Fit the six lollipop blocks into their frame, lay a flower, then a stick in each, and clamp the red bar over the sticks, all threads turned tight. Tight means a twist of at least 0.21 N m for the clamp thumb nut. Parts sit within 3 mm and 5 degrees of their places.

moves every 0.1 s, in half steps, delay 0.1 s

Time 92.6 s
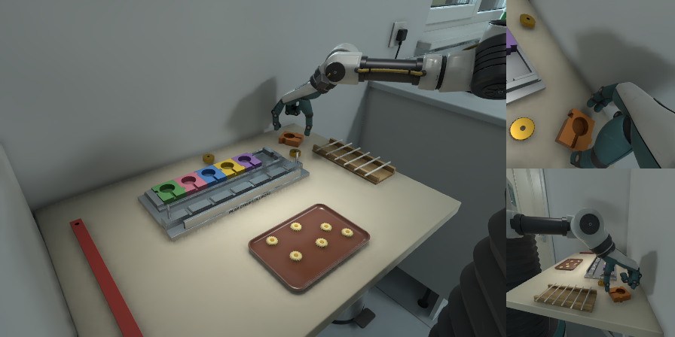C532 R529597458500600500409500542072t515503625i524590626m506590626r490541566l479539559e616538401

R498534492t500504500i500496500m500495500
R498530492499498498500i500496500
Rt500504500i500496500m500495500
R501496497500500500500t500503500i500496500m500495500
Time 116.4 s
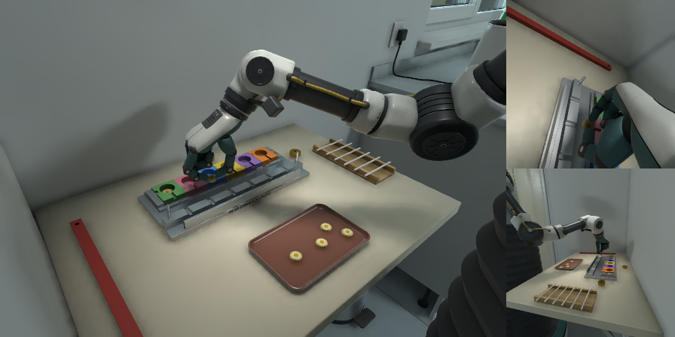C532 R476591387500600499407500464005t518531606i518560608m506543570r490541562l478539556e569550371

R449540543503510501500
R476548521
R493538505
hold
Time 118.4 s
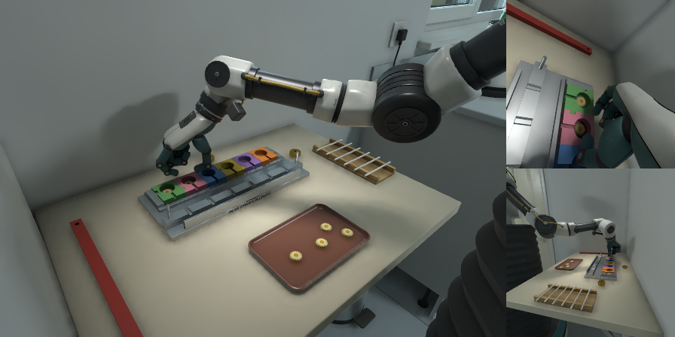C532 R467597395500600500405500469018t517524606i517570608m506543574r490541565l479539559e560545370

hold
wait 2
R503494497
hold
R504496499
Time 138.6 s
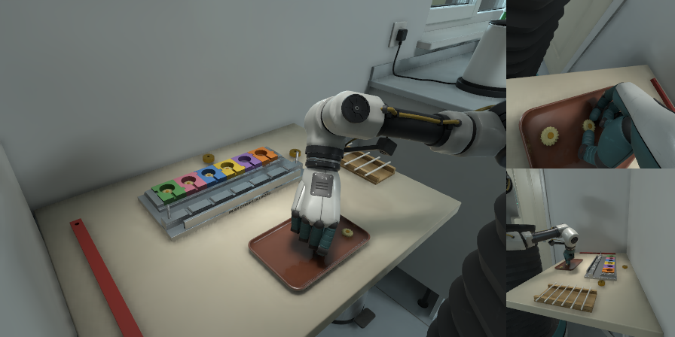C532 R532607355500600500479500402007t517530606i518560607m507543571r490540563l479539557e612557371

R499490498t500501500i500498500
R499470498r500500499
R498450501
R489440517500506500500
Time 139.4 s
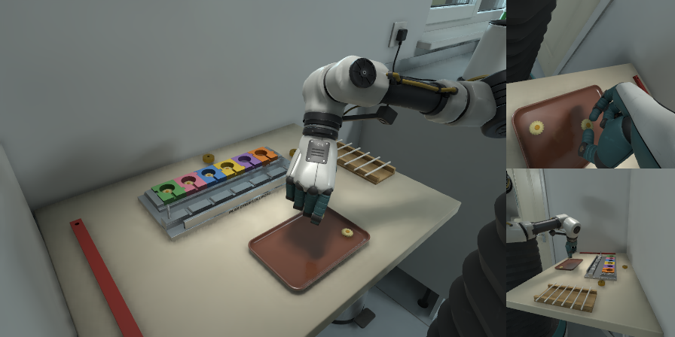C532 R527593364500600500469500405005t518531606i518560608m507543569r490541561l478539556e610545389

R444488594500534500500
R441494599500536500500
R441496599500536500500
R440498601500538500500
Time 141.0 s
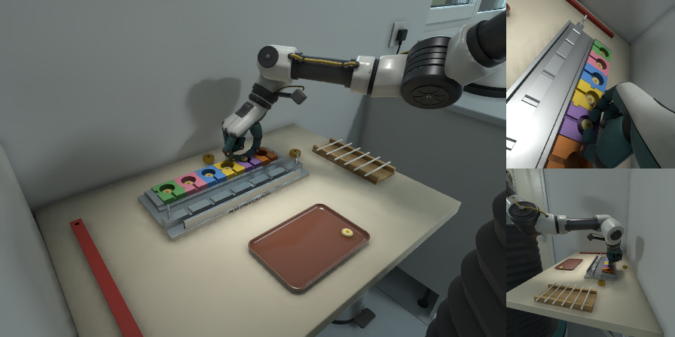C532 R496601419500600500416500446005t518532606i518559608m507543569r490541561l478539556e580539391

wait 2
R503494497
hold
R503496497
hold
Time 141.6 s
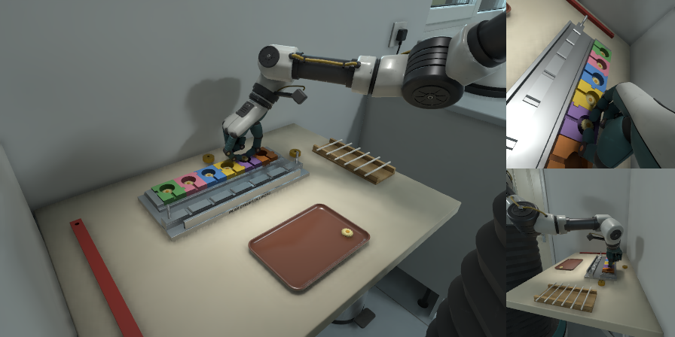C532 R496601419500600500416500446005t518532606i518559608m507543569r490541561l478539556e580539392

hold
Rt499500500i500498499
R501498497t499500500i500499500
Rt500498500i500502500
R501496497t500496500i499505500
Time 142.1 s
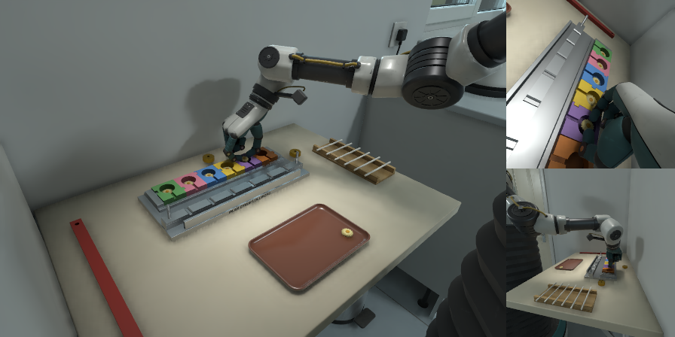C532 R496601419500600500416500446005t517531606i518559608m507543569r490541561l478539556e580539391

R501492497t500491501i499512500m500500501r500500501l500500501
R501486497t500494501m500500503r500500502l500500502
R501476497t499497500i499506500m500500504
R501472497r500500502l501500502
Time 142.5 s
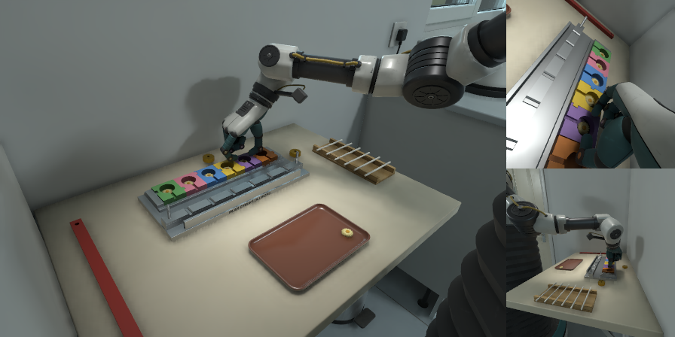C532 R496599419500600500416500446018t517524607i517571608m507543572r490541563l478539558e581539392

R501478497i500499499r500500502
Ri500499500m499500501
Rr500499502l500500501
hold
hold
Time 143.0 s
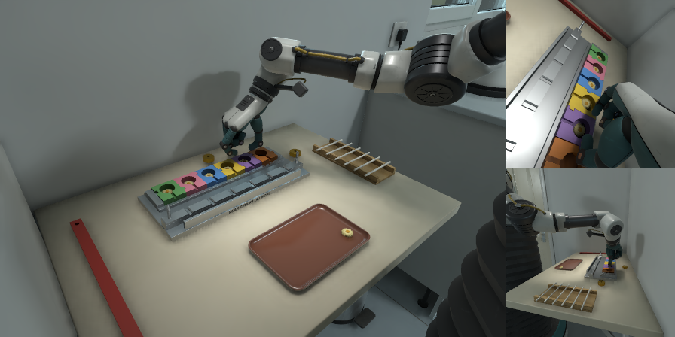C532 R496597419500600500416500446018t517524607i517570608m506543574r490540566l479539560e582538393

hold
R509476490500494500500
R520458478500486500500
R541460454501472502500
R559480433500458500500
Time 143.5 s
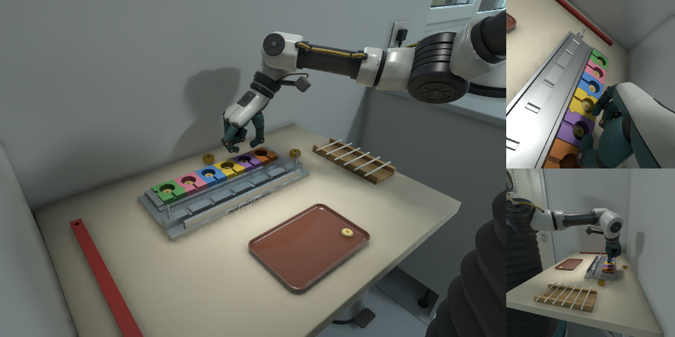C532 R498592416500600500420500440018t517524607i517570608m506543574r490540566l479539560e588537396

R570492421500450500500
R570494416500446500500
R572498415498446501500
R571498418497446499500
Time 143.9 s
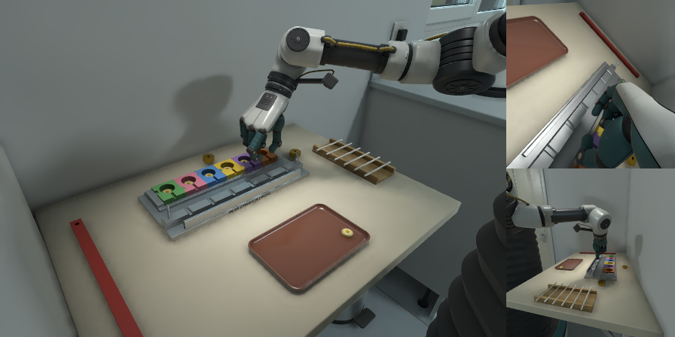C532 R512590400500600501445501416018t517524607i517570608m506543574r490540566l479539560e600535400

R571498418499446498500
R571498418499446498500
R572498415499446498500
R570498416497446499500
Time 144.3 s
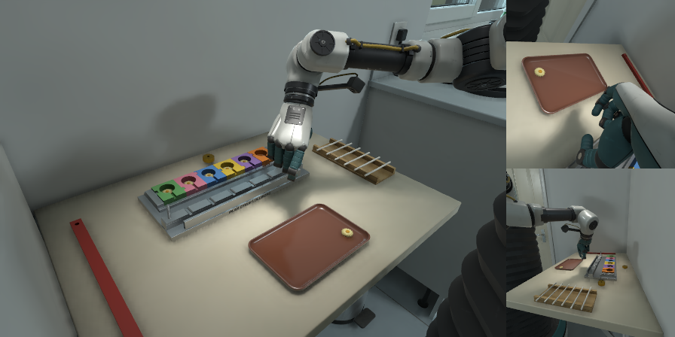C532 R527590384500600501480501402018t517524607i517570608m506543574r490540566l479539560e607535400

R569502419498446501500
R563510425500450500500
R557524431499456498500
R547538441499464498500
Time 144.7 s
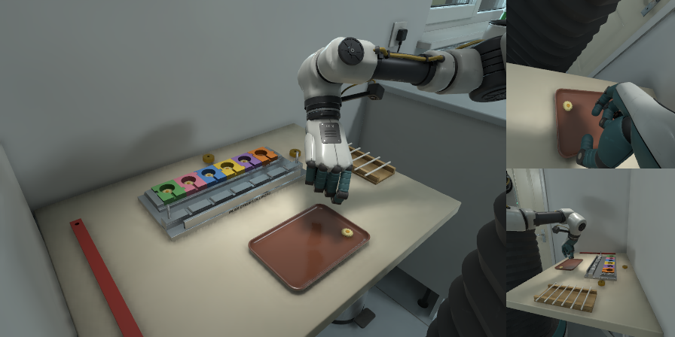C532 R540592368499600501517501401018t517524607i517570608m506543574r490540566l479539560e612543392

R530548464499478498500
R513552483500490500500
R502534495
hold
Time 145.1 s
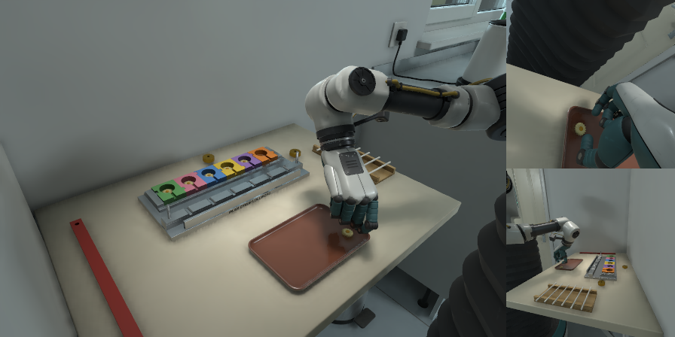C532 R546602362499600500531500405018t517524607i517570608m506543574r490540566l479539560e613552380

hold
hold
hold
R497498499
hold
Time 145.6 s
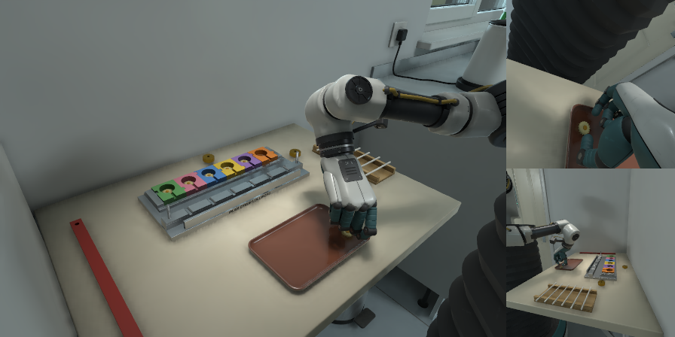C532 R546603362499600500530500405018t517524607i517570608m506543574r490540566l479539560e613552380

R497498499
hold
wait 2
R499514496t501505500i501495500
R500530494
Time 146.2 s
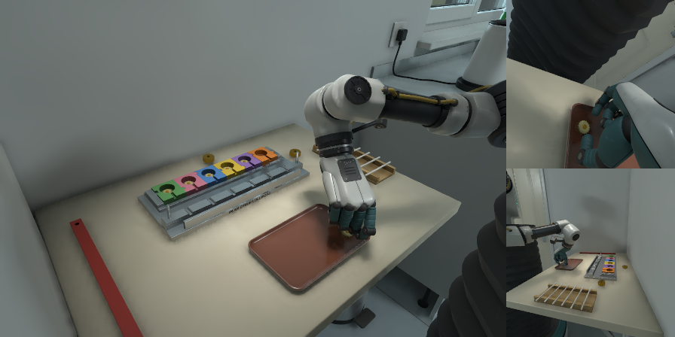C532 R546603362499600500530500405017t517524607i517570608m506543574r490540566l479539560e613552379

R500524494i501495500
Ri500495500
Rt500501500i500495500
R500502500t500502500i500495500
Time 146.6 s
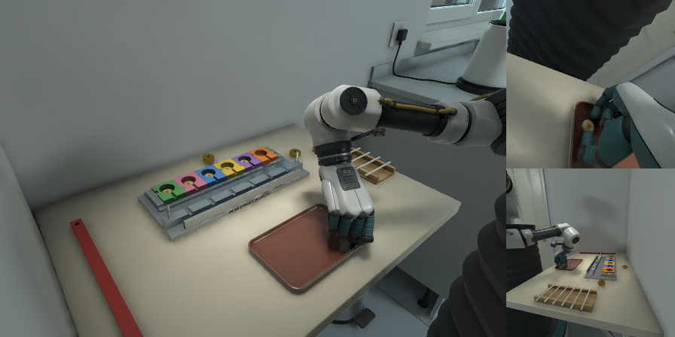C532 R546607361500600500531500405009t518529607i518563608m506543574r490540566l479539560e613554376

Rt500503500i501495500
R499498498t500500499i500499499
Rt500501499i500498499m500501499r500501498l500500499
Rm500500498r500500497l500500497
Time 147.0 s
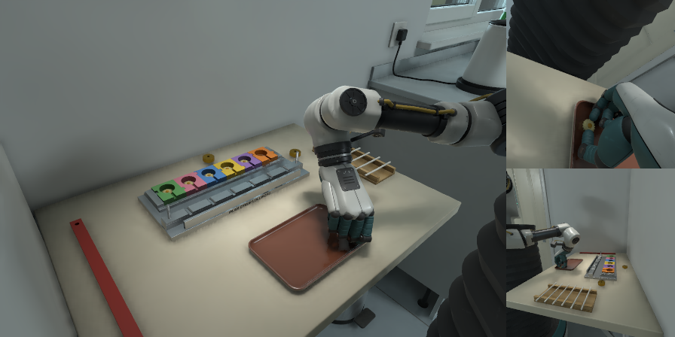C532 R546607361500600500530500405007t517530606i518560608m506543573r490540566l479539560e613554376

Rt500502499i500498499m500500497
Rr500500497
R499496498m500500498l501501499
R497490499t500501500
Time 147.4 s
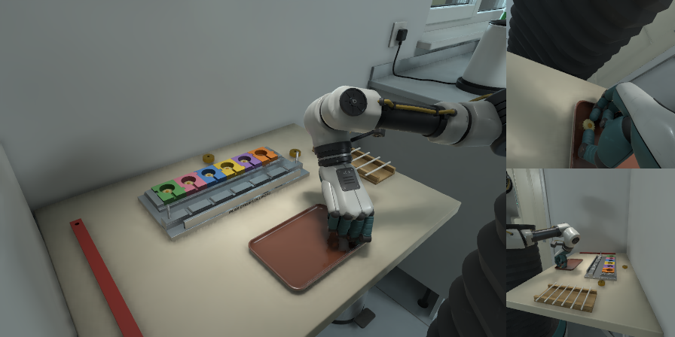C532 R546607361500600500530500405006t517531606i518560608m506543570r490540562l479539557e613554376

R497470499r500501499l500500499
R496450499
R485438505499508498500
R469438513499518498500
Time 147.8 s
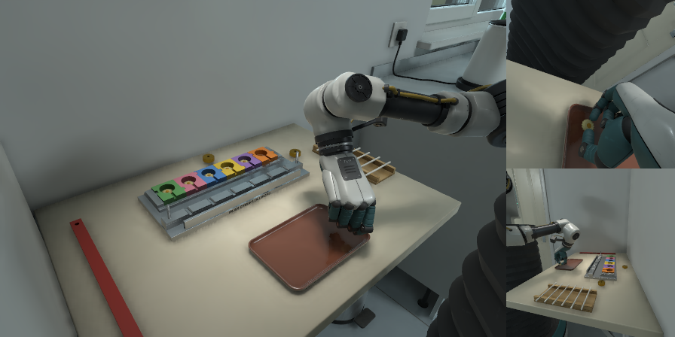C532 R544598362500600500529500404005t517531606i518560607m506543570r490541561l478540556e612550383

R449448524500530500500
R435458531500540500500
R422470538500548500500
R412480539500552500500
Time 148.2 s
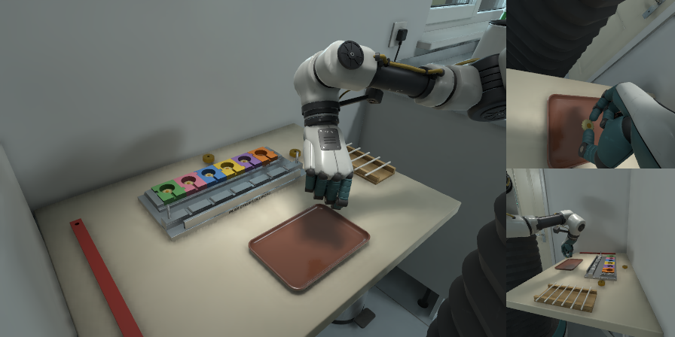C532 R532590368500600500503500400005t517531606i518560607m506543570r490541561l478540556e606544391

R406486541500556500500
R405488544501558502500
R406490546501558502500
R406490546503558501500
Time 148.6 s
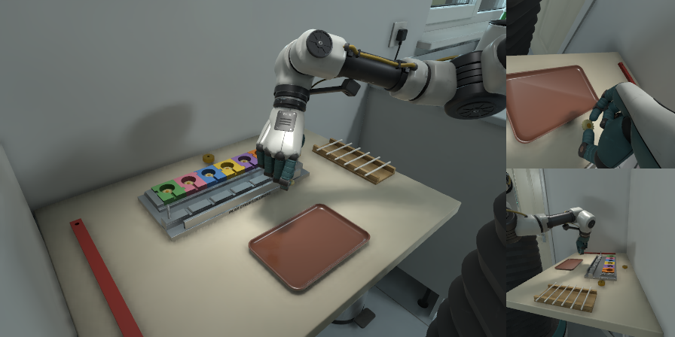C532 R513588378500600499463500407005t517531606i518560607m506543570r490541561l478540556e597544390

R405490544503558501500
R405490544503558501500
R405490544501558502500
R407490543501558502500
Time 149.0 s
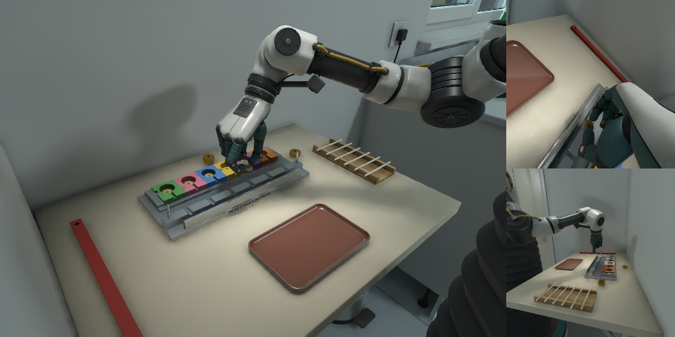C532 R493586387500600499429500430005t517531606i518560607m506543570r490541561l478540556e584546385

R408490545503558501500
R411490542502554499500
R426492532502544499500
R447492523503534501500
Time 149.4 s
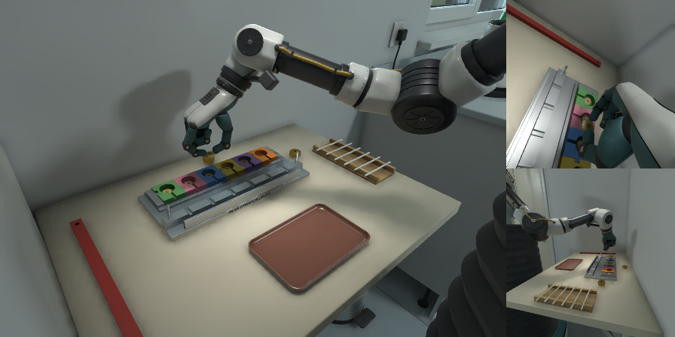C532 R475584396501600498408500461005t517531606i518560607m506543570r490541561l478540556e569545378

R474496511503518501500
hold
R503498497503500501500
R503496497
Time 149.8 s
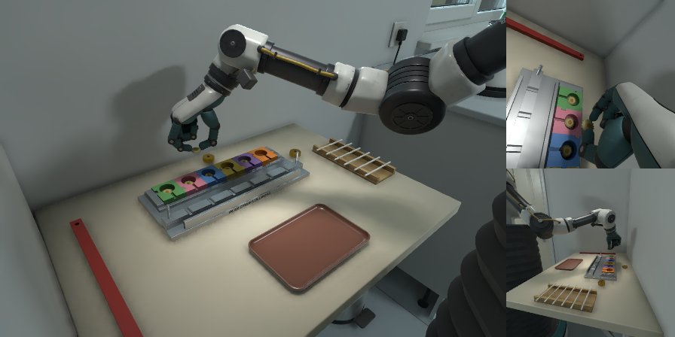C532 R472584398500600499405500469005t517531606i518560607m506543570r490541561l478540556e566545376

hold
hold
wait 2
R504496499
hold
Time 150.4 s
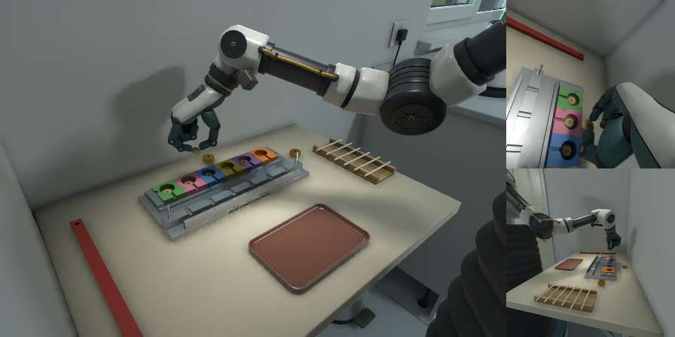C532 R472584398500600500405500469005t517531606i518560607m506543570r490541561l478540556e566545376

hold
hold
B499499500
B495494500
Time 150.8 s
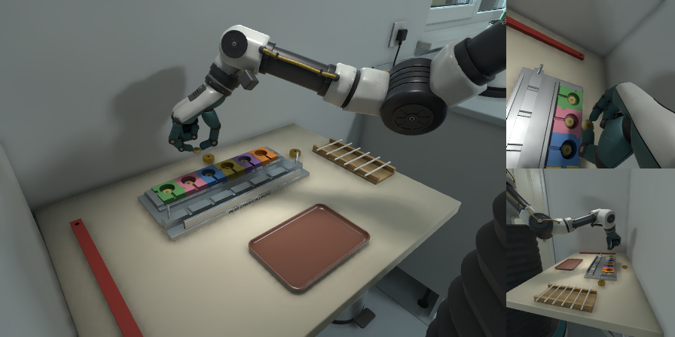C532 R472584398500600500405500469005t517531606i518560607m506543570r490541561l478540556e567545377

Rt501501499i500498500m500501499 B489488500
B482482500
B477477499
B473473499
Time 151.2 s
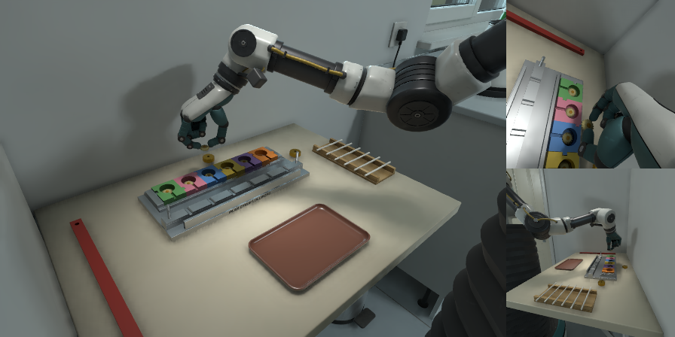C532 R479584404500600500405500469006t518531606i518560608m506544569r490541561l478540556e574545383

B471470500
B469468500
B469468500
B471470499
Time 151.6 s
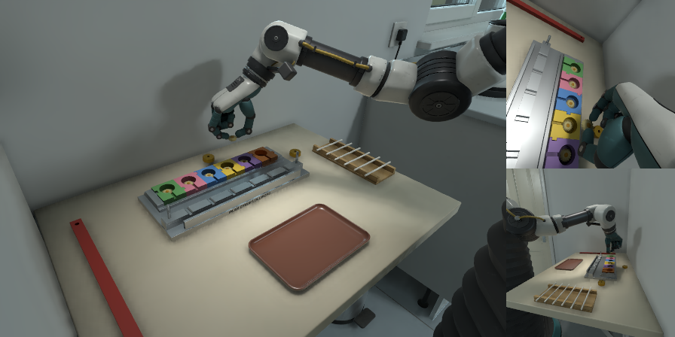C532 R493584416500600500405500469006t518531606i518560608m506544569r490541561l478540556e588545394

B474473499
B477477499
B482482500
B487487500
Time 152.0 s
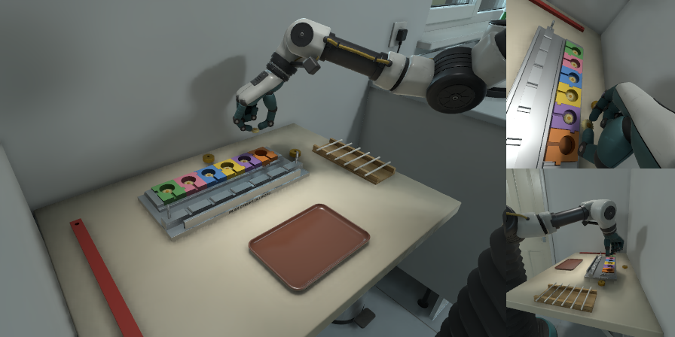C532 R504584425500600500405500469006t518531606i518560608m506544569r490541561l478540556e598545403

B494493500
hold
hold
hold
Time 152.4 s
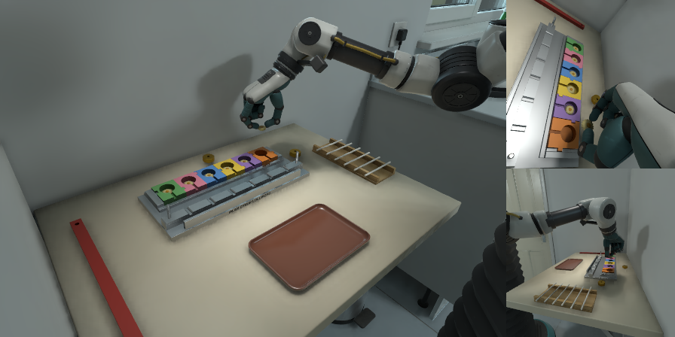C532 R506584427500600500405500469006t518531606i518560608m506544569r490541561l478540556e600545405

R502498499t499501500i500497499
hold
hold
hold
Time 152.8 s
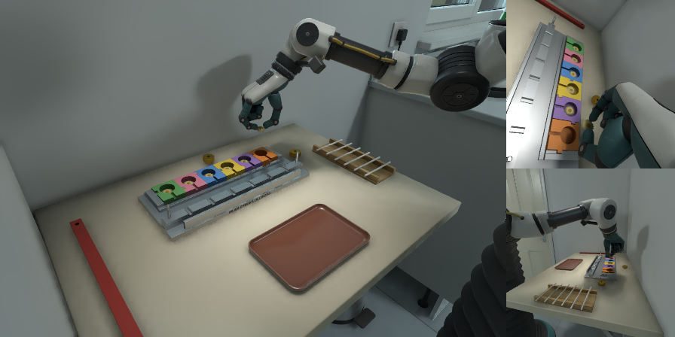C532 R506584427500600500405500469005t518531607i518559608m506544569r490541561l478540556e600545405

hold
hold
R503532497
R504566499
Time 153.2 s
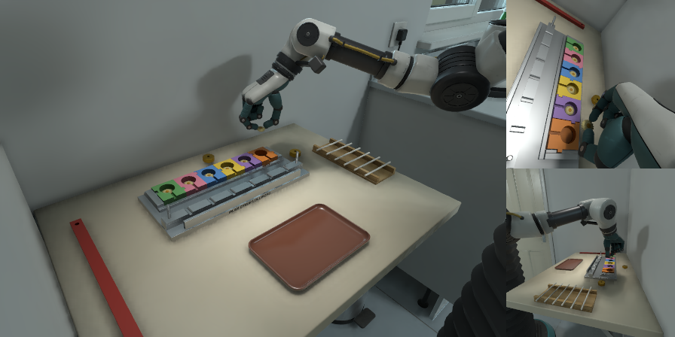C532 R505586427500600500405500469005t518531607i518559608m506544569r490541561l478540556e600545404

R506580498
R504564499
R503538497
hold
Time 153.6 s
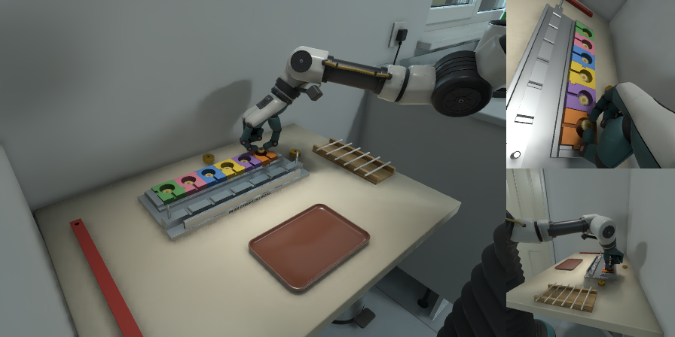C532 R506601427500600500405500469005t518531607i518559608m506544569r490541561l478540556e599546401

hold
hold
R502496499502502499500
hold
